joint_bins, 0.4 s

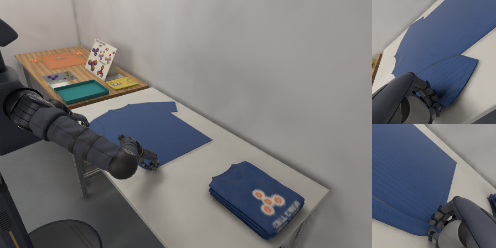R joints 47 63 -85 112 17 -55 83, 474 -287 14, 1 1 -100, 99 -13 0, 2, tips 16 44 120, 20 59 124, 4 62 123, -12 60 122, -28 62 109. L joints 18 61 -59 123 11 -56 63, 408 231 14, 1 0 -100, -99 14 -1, 0, tips 16 -45 120, 20 -60 124, 4 -61 123, -12 -61 122, -28 -62 109. Torso joints 753. Base. Camera -151 -1050 876, 65 55 -52, 67 -75 5

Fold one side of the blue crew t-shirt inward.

128 128 128 128 128 128 128 16 127 118 132 129 133 130 128 128 129 127 128 128 128 127 128 128 128 128 128 128 128 128 20 127 136 131 128 124 130 128 127 129 127 129 128 127 128 128 128 128 128 128
